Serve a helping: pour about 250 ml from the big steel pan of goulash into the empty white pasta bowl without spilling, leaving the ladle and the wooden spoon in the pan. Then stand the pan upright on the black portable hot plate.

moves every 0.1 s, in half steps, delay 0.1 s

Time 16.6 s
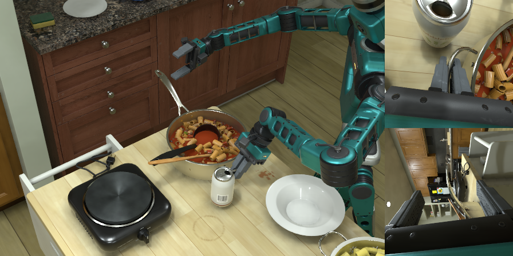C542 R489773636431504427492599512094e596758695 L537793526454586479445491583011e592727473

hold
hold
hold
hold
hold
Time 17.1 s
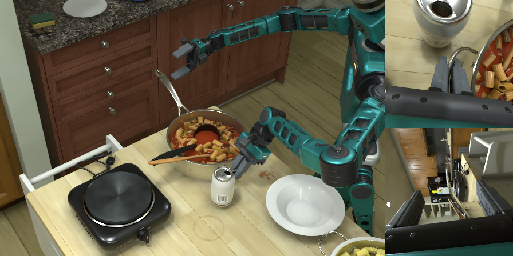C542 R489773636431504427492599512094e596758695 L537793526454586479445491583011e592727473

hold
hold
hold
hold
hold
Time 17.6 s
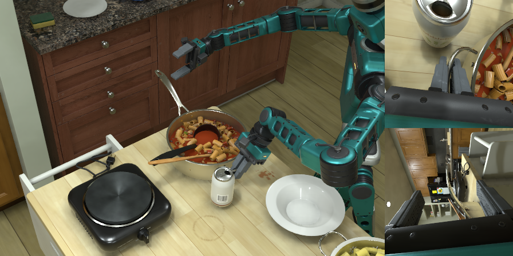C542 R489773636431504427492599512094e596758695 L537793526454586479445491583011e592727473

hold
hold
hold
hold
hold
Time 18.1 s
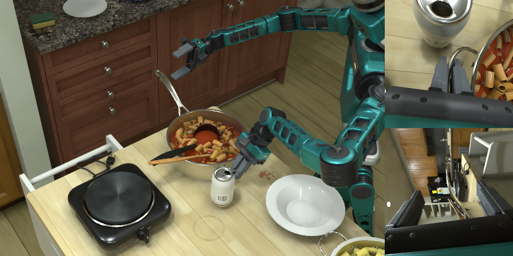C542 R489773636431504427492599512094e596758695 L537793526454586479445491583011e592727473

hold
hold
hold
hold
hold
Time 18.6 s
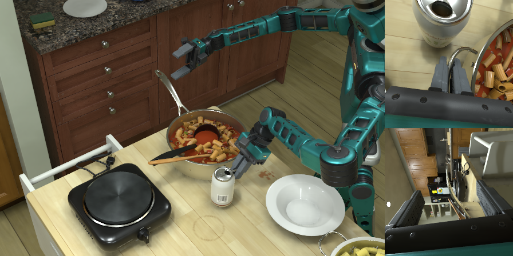C542 R489773636431504427492599512094e596758695 L537793526454586479445491583011e592727473

hold
hold
hold
hold
hold
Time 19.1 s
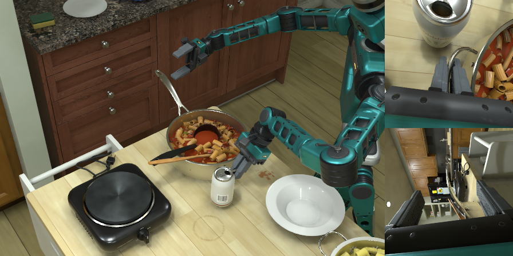C542 R489773636431504427492599512094e596758695 L537793526454586479445491583011e592727473

hold
R491500482502500501486
R479502462502498501468
R469504446
R464504439500496500460
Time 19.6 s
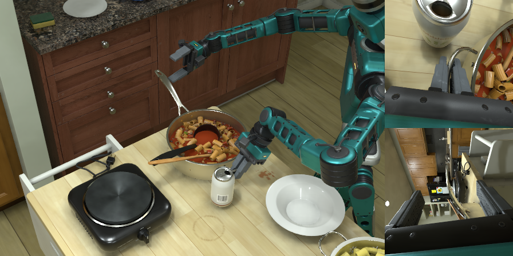C542 R485773630432504427492599513090e594758692 L537793526454586479445491583011e592727473

R465502437500496500463
R466502443502498501464
R474502453
R481500466500500500476
R486500479500500500500
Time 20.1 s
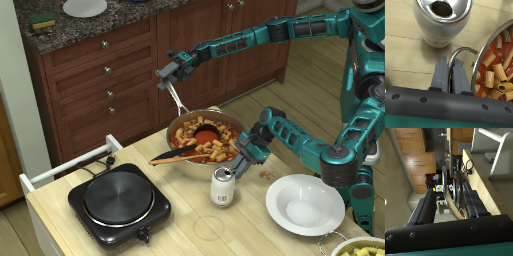C542 R477774615434504425491599513045e584757675 L537793526454586479445491583011e592727473

R493500487
R498500495
hold
R500500500
R500500500500498500466
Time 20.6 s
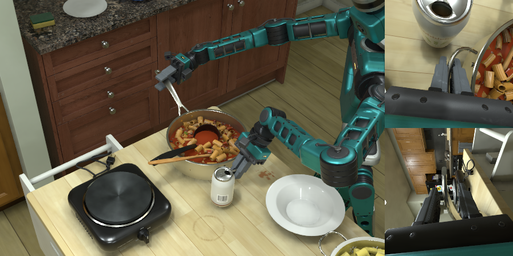C542 R475774612434504425491599513034e582757670 L537793526454586479445491583011e592727473

hold
hold
hold
hold
hold
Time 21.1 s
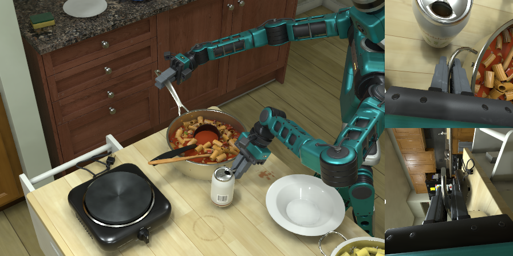C542 R475774612435504424491599514013e582757669 L537793526454586479445491583011e592727473

hold
hold
hold
hold
hold
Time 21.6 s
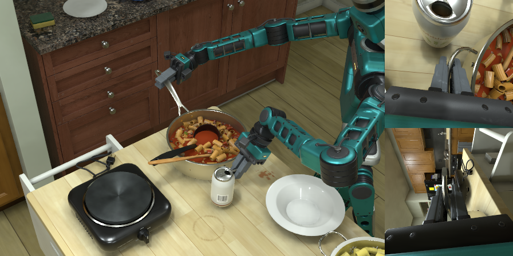C542 R475774612435505425490598515013e582757669 L537793526454586479445491583011e592727473

hold
hold
hold
hold
hold
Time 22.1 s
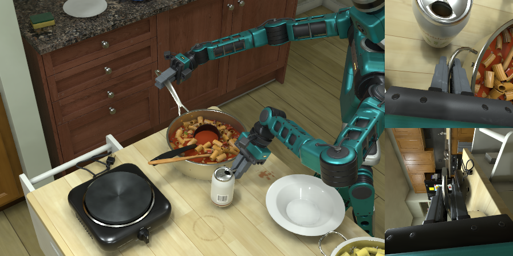C542 R475774612435505425490598515013e582757669 L537793526454586479445491583011e592727473

hold
hold
hold
hold
hold
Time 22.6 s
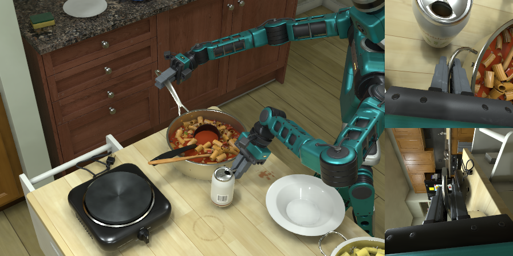C542 R475774612435505425490598515013e582757669 L537793526454586479445491583011e592727473

hold
hold
hold
hold
hold
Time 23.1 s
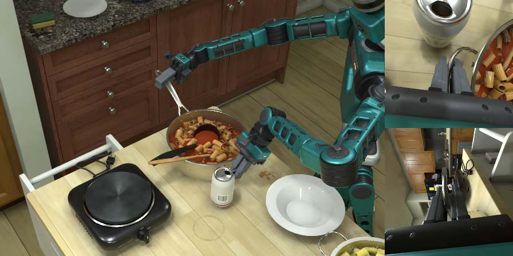C542 R475774612435505425490598515013e582757669 L537793526454586479445491583011e592727473

hold
hold
hold
hold
hold
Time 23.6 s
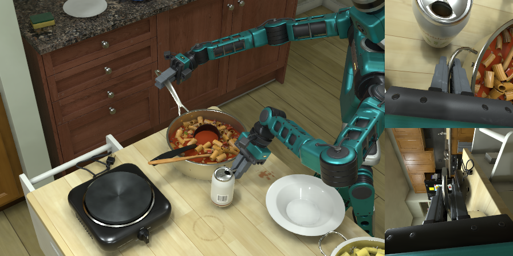C542 R475774612435505425490598515013e582757669 L537793526454586479445491583011e592727473

hold
hold
hold
hold
hold
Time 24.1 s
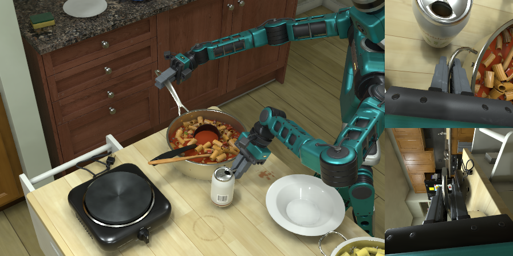C542 R475774612435505425490598515013e582757669 L537793526454586479445491583011e592727473

hold
hold
hold
hold
hold
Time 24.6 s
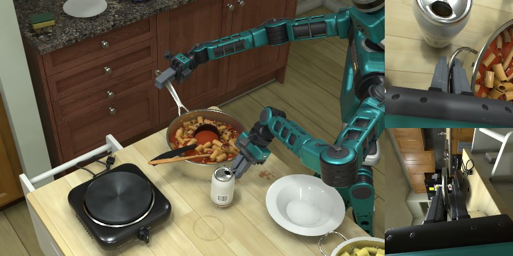C542 R475774612435505425490598515013e582757669 L537793526454586479445491583011e592727473

hold
hold
hold
hold
hold
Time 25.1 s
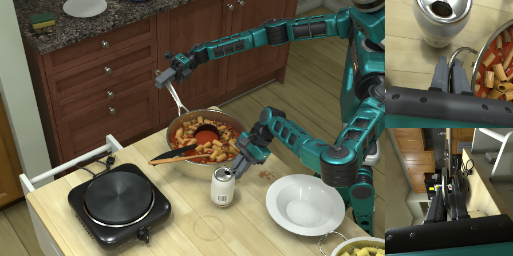C542 R475774612435505425490598515013e582757669 L537793526454586479445491583011e592727473

hold
hold
hold
hold
hold
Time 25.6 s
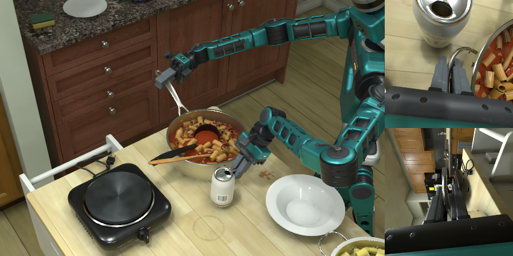C542 R475774612435505425490598515013e582757669 L537793526454586479445491583011e592727473

hold
hold
hold
hold
hold
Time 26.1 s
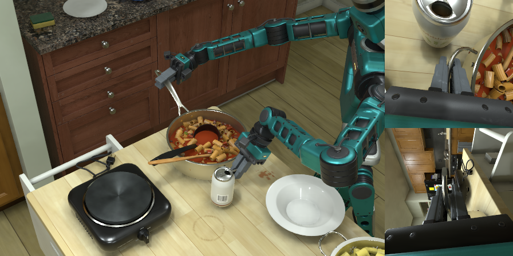C542 R475774612435505425490598515013e582757669 L537793526454586479445491583011e592727473

hold
hold
hold
hold
hold
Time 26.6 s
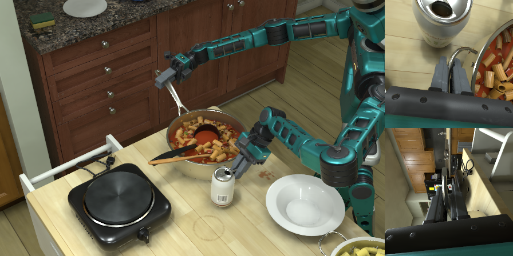C542 R475774612435505425490598515013e582757669 L537793526454586479445491583011e592727473

hold
hold
hold
hold
hold
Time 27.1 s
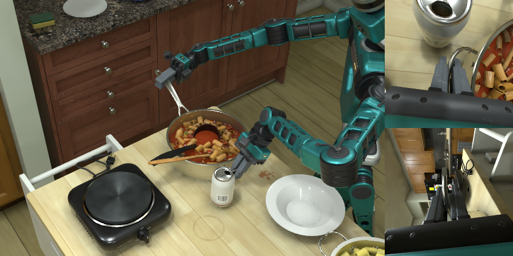C542 R475774612435505425490598515013e582757669 L537793526454586479445491583011e592727473

hold
hold
hold
hold
hold
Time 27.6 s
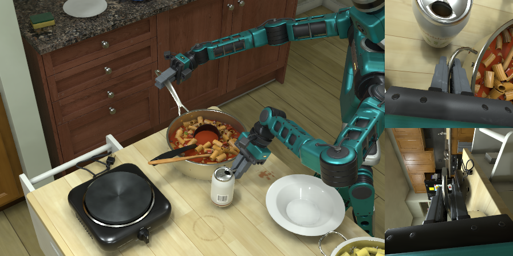C542 R475774612435505425490598515013e582757669 L537793526454586479445491583011e592727473

hold
hold
hold
hold
hold
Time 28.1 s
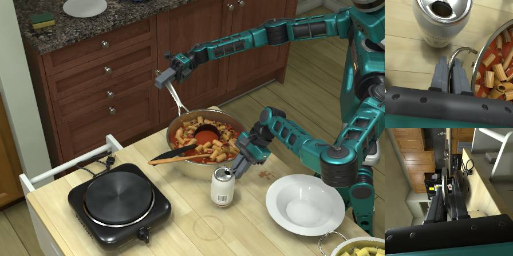C542 R475774612435505425490598515013e582757669 L537793526454586479445491583011e592727473

hold
R502494501 L500496500
R502488501 L500490500
R500480500 L500482500
R502472501 L502474501
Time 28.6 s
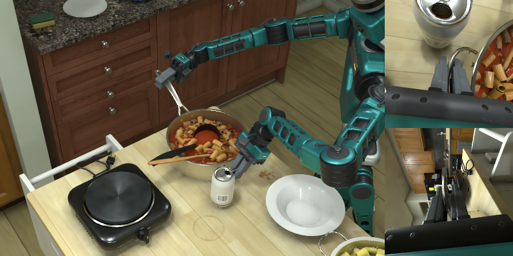C542 R475773612435505425491598515013e582756670 L536793526455587479444491583011e592727473

R503462504 L504466502
R503460504 L504462502
R502464501 L503466499
R504472502496500498500 L501472498
R503480504 L501480498
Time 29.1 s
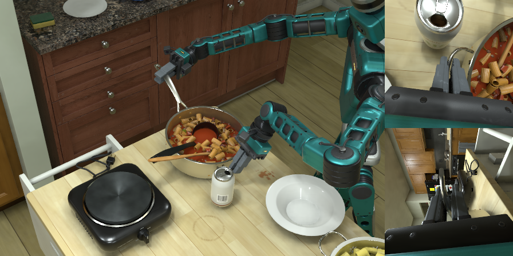C542 R475768612434505425491598515015e582754673 L536787526455587480446491584008e594725472

hold
hold
hold
hold
hold
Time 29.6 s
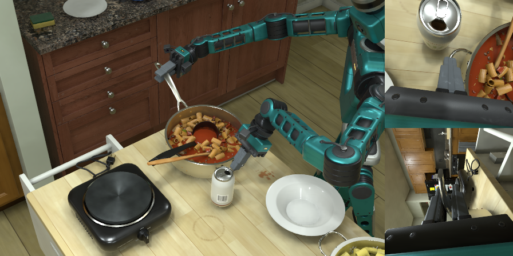C542 R475767612435505425491598515015e582753673 L536785526454586479445491583000e594725472

R502498501500500500500 L502498501
hold
hold
hold
hold
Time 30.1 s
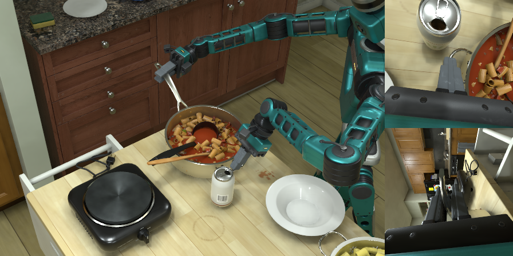C542 R475767613434506425490598516014e582753673 L536785526454586479445491583000e593725472

hold
hold
hold
hold
hold
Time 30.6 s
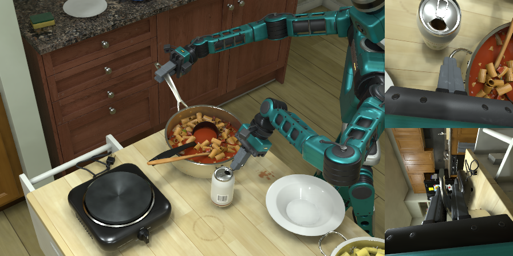C542 R475767612434506425490598517014e582753673 L536785526454586479445491583000e593725472

hold
hold
hold
hold
hold
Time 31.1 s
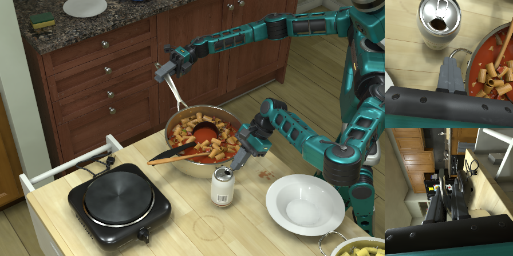C542 R475767612434506425490598517014e582753673 L536785526455586479445491583000e593725472

hold
hold
hold
hold
hold
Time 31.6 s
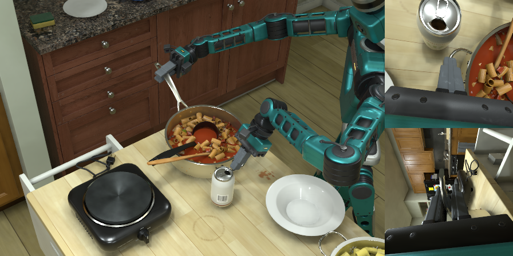C542 R475767612434506425490598517014e582753673 L536785526455586479445491583000e593725472

hold
hold
hold
hold
hold
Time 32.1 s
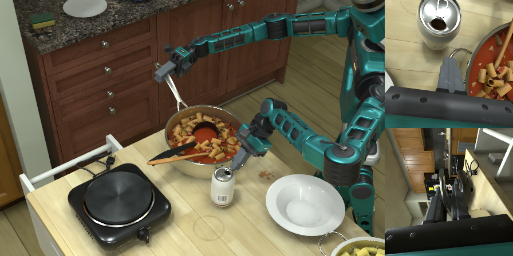C542 R475767612434506425490598516014e582753673 L536785526455586479445491583000e594725472

hold
hold
hold
hold
hold
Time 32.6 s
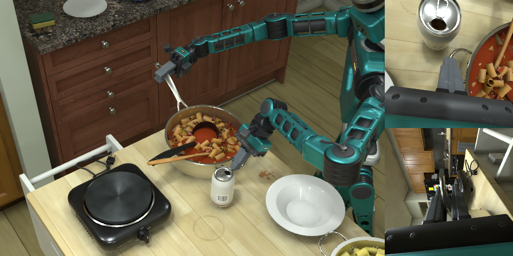C542 R475767612434506425490598516014e582753673 L536785526455586479445491583000e593725472

hold
hold
hold
hold
hold
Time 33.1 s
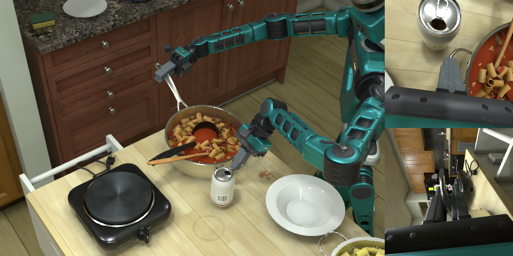C542 R475767612434506425490598516014e582753673 L536785526455586479445491583000e593725472

hold
hold
hold
hold
hold
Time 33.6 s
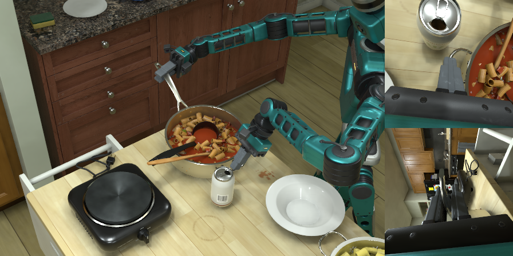C542 R475767612434506425490598516014e582753673 L536785526455586479445491583000e593725472

hold
hold
hold
hold
hold
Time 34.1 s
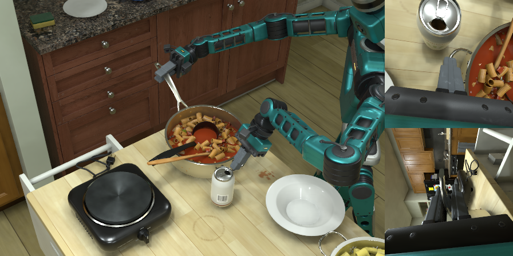C542 R475767612434506425490598516014e582753673 L536785526455586479445491583000e593725472

hold
hold
hold
hold
hold
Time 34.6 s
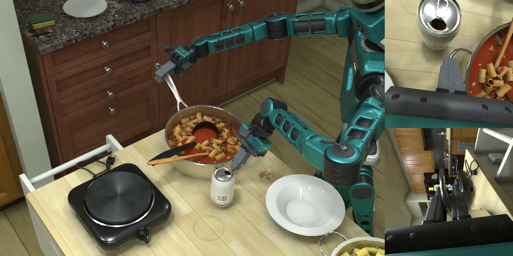C542 R475767612434506425490598516014e582753673 L536785526455586479445491583000e593725472

hold
hold
hold
hold
hold
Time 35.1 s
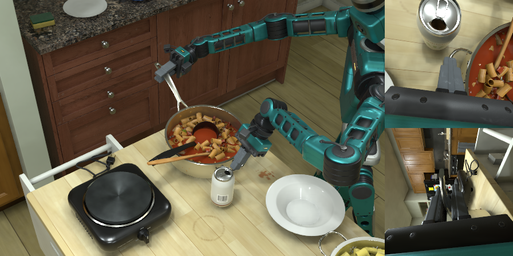C542 R475767612434506425490598516014e582753673 L536785526455586479445491583000e593725472

hold
hold
hold
hold
hold
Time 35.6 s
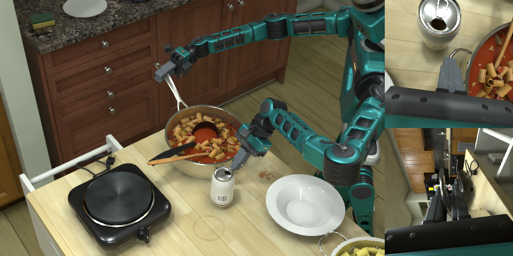C542 R475767612434506425490598516014e582753673 L536785526455586479445491583000e593725472

hold
hold
hold
hold
hold
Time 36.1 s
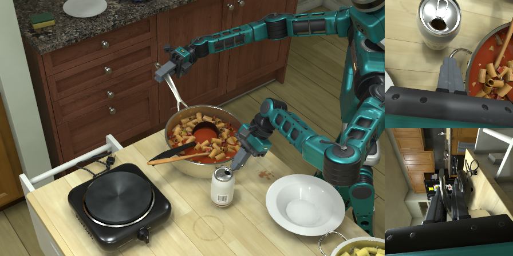C542 R475767612434506425490598516014e582753673 L536785526455586479445491583000e593725472

hold
hold
hold
hold
hold
